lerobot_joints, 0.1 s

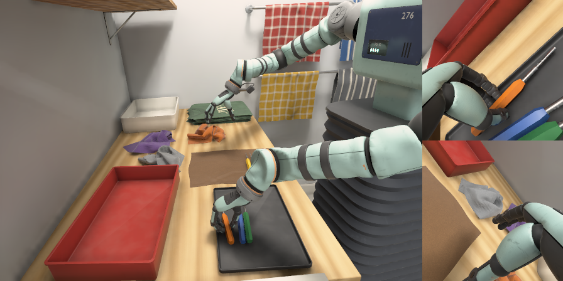R joints 30 57 -37 110 56 -79 72, 488 -276 926, 0 0 -100, 100 0 0, 81, tips 13 -10 103, 18 89 104, 3 90 105. L joints 54 31 -73 67 43 -50 76, 572 136 796, 0 -1 -100, -99 10 0, 11, tips 13 -27 104, 18 -51 105, 3 -51 105. Torso joints 328. Base. Camera 678 592 1258, -15 -89 -43, -98 19 -5
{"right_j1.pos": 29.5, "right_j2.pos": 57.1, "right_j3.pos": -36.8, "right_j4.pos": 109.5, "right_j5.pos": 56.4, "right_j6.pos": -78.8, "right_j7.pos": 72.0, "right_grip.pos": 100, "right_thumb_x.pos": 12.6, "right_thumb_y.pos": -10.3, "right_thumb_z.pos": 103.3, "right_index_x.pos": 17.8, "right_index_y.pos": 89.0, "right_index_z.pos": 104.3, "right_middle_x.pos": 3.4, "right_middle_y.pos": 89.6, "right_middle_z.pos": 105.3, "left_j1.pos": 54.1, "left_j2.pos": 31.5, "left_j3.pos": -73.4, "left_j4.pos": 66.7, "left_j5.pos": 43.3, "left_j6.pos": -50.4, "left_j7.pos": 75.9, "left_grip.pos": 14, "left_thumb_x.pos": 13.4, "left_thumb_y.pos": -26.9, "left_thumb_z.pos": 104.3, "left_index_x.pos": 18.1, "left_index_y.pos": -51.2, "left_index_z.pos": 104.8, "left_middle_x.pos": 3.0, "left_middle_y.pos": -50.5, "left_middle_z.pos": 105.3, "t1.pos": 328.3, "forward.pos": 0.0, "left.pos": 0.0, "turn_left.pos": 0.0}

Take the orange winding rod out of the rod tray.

{"right_j1.pos": 29.5, "right_j2.pos": 57.1, "right_j3.pos": -36.8, "right_j4.pos": 109.5, "right_j5.pos": 56.4, "right_j6.pos": -78.8, "right_j7.pos": 72.0, "right_grip.pos": 100, "right_thumb_x.pos": 12.6, "right_thumb_y.pos": -10.3, "right_thumb_z.pos": 103.3, "right_index_x.pos": 17.8, "right_index_y.pos": 89.0, "right_index_z.pos": 104.3, "right_middle_x.pos": 3.4, "right_middle_y.pos": 89.6, "right_middle_z.pos": 105.3, "left_j1.pos": 54.3, "left_j2.pos": 32.0, "left_j3.pos": -73.2, "left_j4.pos": 67.7, "left_j5.pos": 43.7, "left_j6.pos": -51.2, "left_j7.pos": 76.2, "left_grip.pos": 0, "left_thumb_x.pos": 14.0, "left_thumb_y.pos": -37.1, "left_thumb_z.pos": 101.1, "left_index_x.pos": 17.8, "left_index_y.pos": -45.5, "left_index_z.pos": 102.9, "left_middle_x.pos": 3.4, "left_middle_y.pos": -46.9, "left_middle_z.pos": 104.1, "t1.pos": 328.3, "forward.pos": 0.0, "left.pos": 0.0, "turn_left.pos": 0.0}
